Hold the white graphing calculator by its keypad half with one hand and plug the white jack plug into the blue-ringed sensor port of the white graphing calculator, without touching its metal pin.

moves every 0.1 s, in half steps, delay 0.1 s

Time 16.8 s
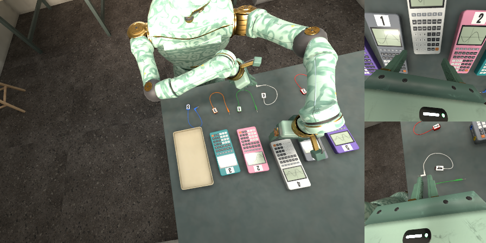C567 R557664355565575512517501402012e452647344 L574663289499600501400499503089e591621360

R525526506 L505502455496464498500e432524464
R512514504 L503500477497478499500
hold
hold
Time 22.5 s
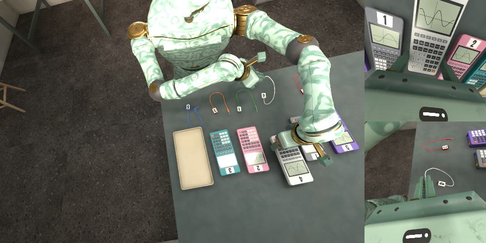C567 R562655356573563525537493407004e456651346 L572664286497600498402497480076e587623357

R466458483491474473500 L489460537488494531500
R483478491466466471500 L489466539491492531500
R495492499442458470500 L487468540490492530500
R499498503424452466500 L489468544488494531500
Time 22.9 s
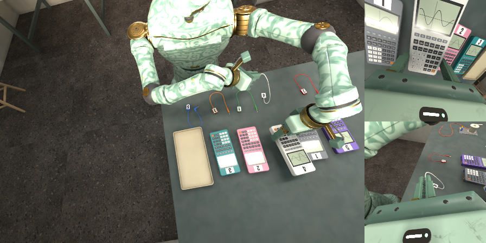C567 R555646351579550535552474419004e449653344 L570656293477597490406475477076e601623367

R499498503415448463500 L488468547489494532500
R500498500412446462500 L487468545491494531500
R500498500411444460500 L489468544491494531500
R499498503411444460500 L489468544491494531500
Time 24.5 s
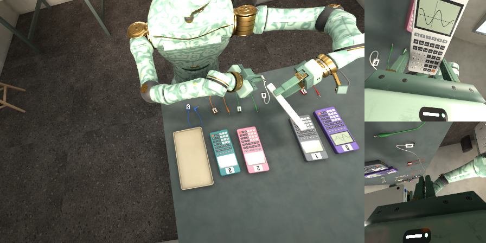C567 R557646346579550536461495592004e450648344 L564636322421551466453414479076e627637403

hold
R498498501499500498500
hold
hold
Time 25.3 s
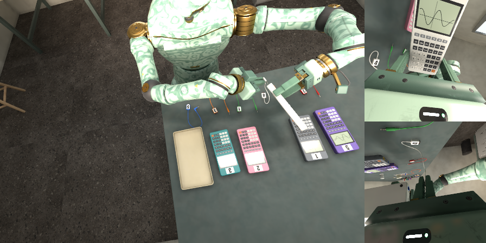C567 R558646344579550535459500591004e451647344 L564636322422552466453414479076e627637403

R502498492
R502498492
R504498491
R505500492
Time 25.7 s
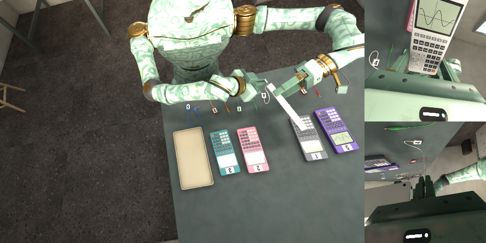C567 R559646342579550535459500591004e452646344 L564636322422552466453414479076e627637403

R503500493
R503498493
R502498492
R504498491
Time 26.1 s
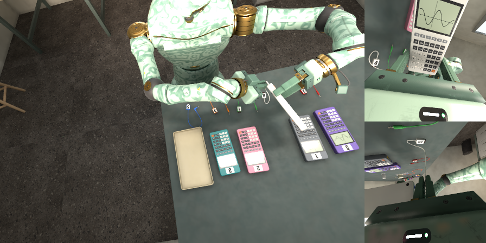C567 R560646340579550535459500591004e453646345 L564636322422552466453414479076e627637403

R503498493
R503498493
R503498493
R504498491
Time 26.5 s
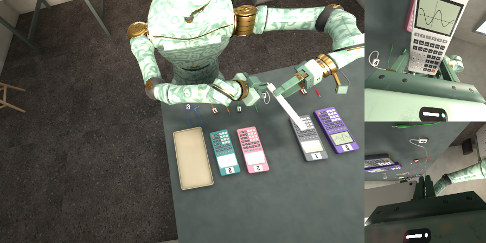C567 R561646338579550536459500591004e455645345 L564636322422552465453414479076e627637403

R504498491
R504498491
R503498489
hold
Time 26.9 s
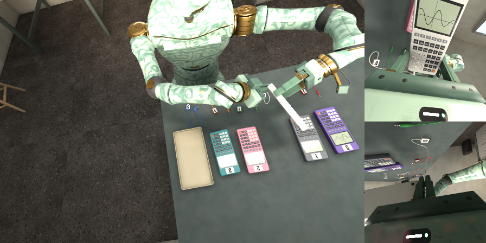C567 R562646337579550536458500591004e456644346 L564636321422552465453414479076e627637403

hold
R501496495
hold
hold
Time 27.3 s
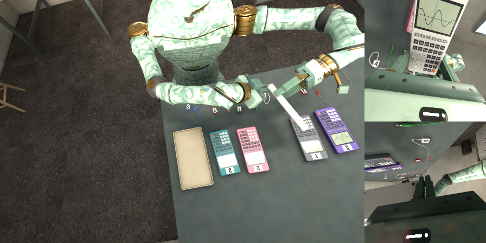C567 R562646336579550536458500591004e457644346 L564636321422551465453414479076e627637403

R498496501
R494496506500502500510
R496498505500502500505
R498498504
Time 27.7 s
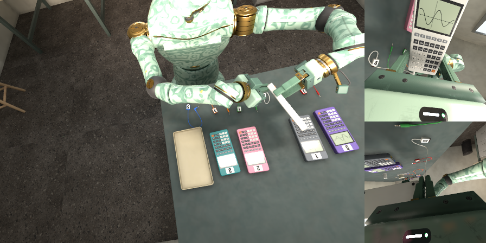C567 R561646337579550536459500591014e456644346 L564636322422551465453414479076e627637403

R499498503
R497496502
R488490496
R477484493
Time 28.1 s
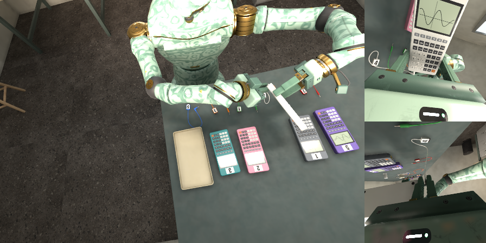C567 R561646337579550535459500591009e456644345 L564636322422552466453414479076e627637403

R477484504
R485486518
R496488528
R503492528
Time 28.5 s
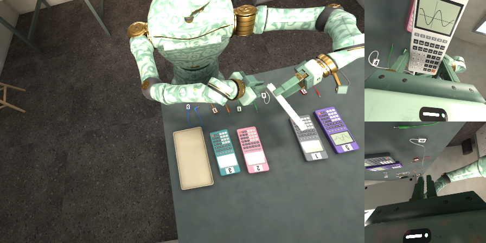C567 R557643338579550535459500591009e452644344 L564636322422552466453414479076e627637403

R511500522
R517508513
R515508502
R509502492
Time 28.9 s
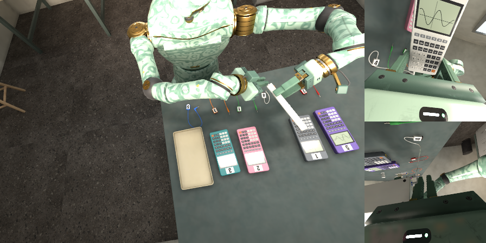C567 R560643342579550535459500591009e453644344 L564636322422552466453414479076e627637403

R506498487
R505498485
R506498482
R506498480
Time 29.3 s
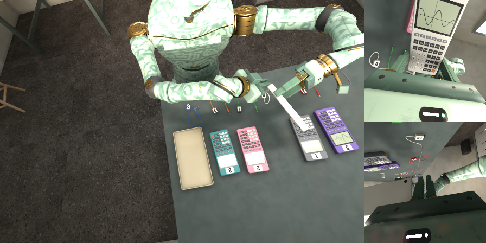C567 R561644340578550537458499591007e455643345 L564636321422552464453414479076e627637403

R504498484
hold
L492498510501502502500
hold
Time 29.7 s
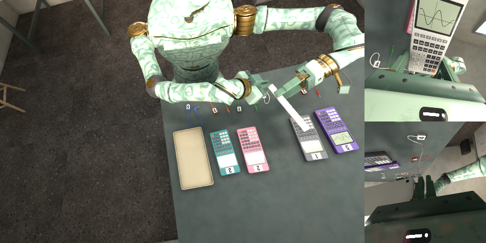C567 R562644339578550537458499591007e457643346 L564636321422552464453414479076e627637403

hold
R494496506
R485494518e477516493 L492500507503502501500
R467484522 L498510489504502488500
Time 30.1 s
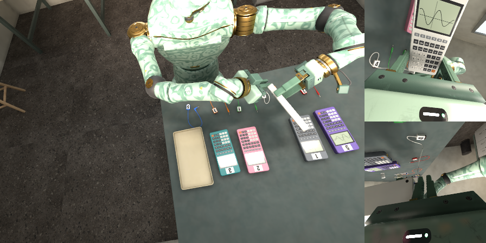C567 R561644340579550536459499591009e456643345 L564636321422551465453414479076e627637404

R453472519 L506520468507504473500e483474452
R445464505 L507526458507506465500e476466444
R441460496499500498531 L509526457506504464500e472470442
R442458493 L510524459507504465500e468476440
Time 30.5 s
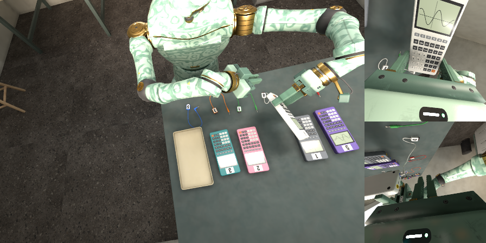C567 R551638342579550535460500592009e447644343 L565641314432567471437426477076e624633396

R445460491500498500500 L509526457507504465500e465472442
R457466491 L509526457507506465500
R469476495 L510522459507506465500
R483488499 L510524459509506464500
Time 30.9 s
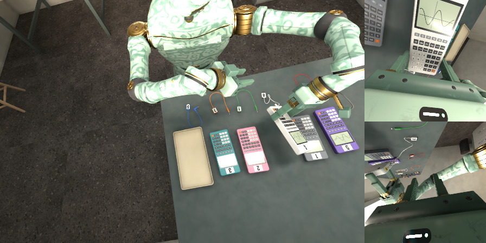C567 R541630340579550535459500591040e439640342 L567647305450584478420445475076e617627383

L512526458510506466500
L511526461510506466500
L511526461510506466500
L511530463510508466500
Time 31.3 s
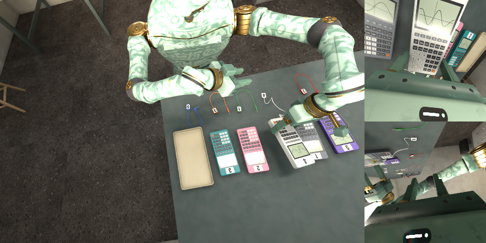C567 R539630340579550535459500591040e437640342 L569653296471595487408469476076e606623371

L512534469510508466500
L513538478510508466500
L510542485509508469500
L505546492506504480500
